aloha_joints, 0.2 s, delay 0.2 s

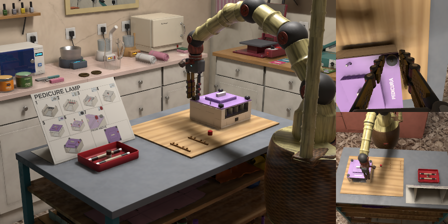R joints 15 38 21 61 0 59 86, 745 -191 139, 1 0 -100, 98 -20 1, 35. Torso joints 264. Base. Camera -692 1731 844, 61 -73 -31, -77 -64 0
[0.264, 0.662, 0.362, 1.073, 0.005, 1.025, 1.507, 0.27, 0.264, 0.000, 0.000, 0.000]

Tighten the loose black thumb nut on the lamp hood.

[0.265, 0.671, 0.356, 1.063, 0.008, 1.041, 0.545, 0.27, 0.264, 0.000, 0.000, 0.000]
